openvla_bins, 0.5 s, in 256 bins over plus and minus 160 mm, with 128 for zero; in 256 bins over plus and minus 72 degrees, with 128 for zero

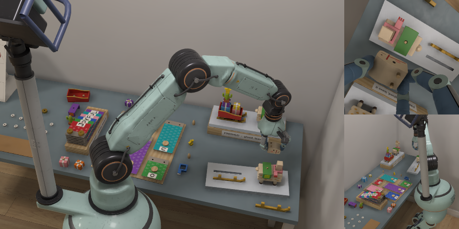R 356 117 1559, 4 74 68, -98 -9 15, 27, tips 0 -50 146, 5 5 144, -4 5 144. Base. Camera 1354, -1 -72 -70

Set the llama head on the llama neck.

150 156 119 128 127 127 56 128 128 128 128 128 128 128 128 128 128 128 128
